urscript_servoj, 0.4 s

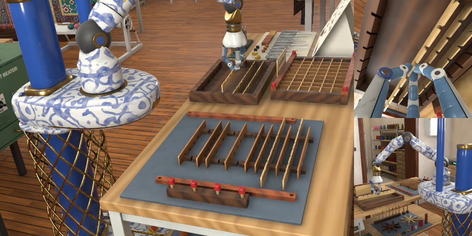R joints -57 48 -9 86 12 47 42, 390 418 71, -3 3 -100, 100 0 -3, 0, tips 0 -10 147, 6 4 146, -5 4 146. Torso joints 579. Base. Camera 871 -1140 671, -39 81 -44, 92 38 -12
servoj([-0.9881, 0.8345, -0.1560, 1.5067, 0.2148, 0.8170, 0.7353])
rq_move(255)
set_thumb([0.000, -0.010, 0.147])
set_index([0.006, 0.004, 0.146])
set_middle([-0.005, 0.004, 0.146])
set_torso([0.579])
set_base([0.000, 0.000, 0.0000])

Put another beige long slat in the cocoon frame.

servoj([-0.9817, 0.8445, -0.1547, 1.4964, 0.2155, 0.8173, 0.7308])
rq_move(240)
set_thumb([0.000, 0.006, 0.137])
set_index([-0.013, -0.007, 0.132])
set_middle([0.013, -0.008, 0.132])
